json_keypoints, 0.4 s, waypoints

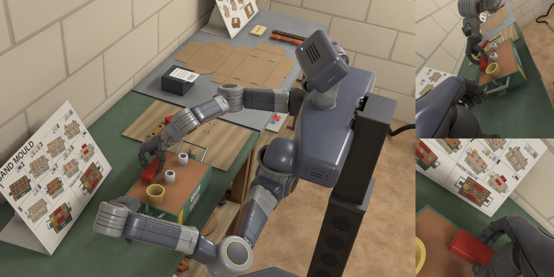R 510 156 978, -5 0 -100, 100 3 -5, 30, tips 16 24 124, 24 69 126, 7 69 126, -10 43 56, -22 42 51. L 391 479 1062, 5 -17 -98, -35 92 -17, 62, tips 15 -8 125, 21 -85 126, 4 -85 126, -13 -86 122, -28 -87 109. Base. Camera -123 1276 2109, 29 -73 -61, -91 -42 7
{"right": {"points": [515.9, 156.0, 1098.1, 484.6, 154.9, 979.6, 534.7, 156.3, 977.0], "thumb": [15.7, 24.0, 124.4], "index": [24.3, 69.0, 125.5], "middle": [6.9, 69.4, 125.7], "ring": [-9.9, 42.8, 55.5], "little": [-21.9, 41.8, 50.9]}, "left": {"points": [384.4, 499.0, 1180.0, 376.7, 517.0, 1054.7, 405.4, 441.3, 1069.0], "thumb": [15.0, -7.8, 124.5], "index": [21.2, -84.9, 125.6], "middle": [3.8, -85.1, 125.6], "ring": [-12.8, -85.8, 121.9], "little": [-27.7, -87.4, 109.2]}, "base": [0.0, 0.0, 0.000]}

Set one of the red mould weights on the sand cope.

{"right": {"points": [515.7, 155.8, 1093.2, 492.0, 155.8, 974.2, 527.6, 156.3, 972.4], "thumb": [18.3, 54.7, 113.3], "index": [21.4, 52.2, 120.5], "middle": [5.1, 53.4, 119.4], "ring": [-10.0, 43.0, 55.2], "little": [-20.8, 39.9, 52.4]}, "left": {"points": [384.5, 498.9, 1180.3, 376.7, 517.4, 1055.1, 404.7, 441.5, 1069.0], "thumb": [15.0, -7.9, 124.5], "index": [21.2, -85.1, 125.6], "middle": [3.8, -84.7, 125.5], "ring": [-12.7, -85.3, 121.8], "little": [-27.8, -87.4, 109.2]}, "base": [-0.1, 0.5, 0.000]}
